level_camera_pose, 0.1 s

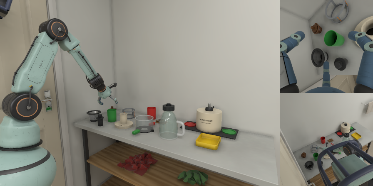R -230 252 1241, 16 62 77, -1 78 -63, 108, tips 0 -62 146, 54 31 147, -54 31 147. Base. Camera 449, 0 17 99, 100 2 0
R443563560516562577499578437108t500500500i500500500m500500500 B500500500

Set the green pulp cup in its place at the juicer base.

R441568568516564575490577437108
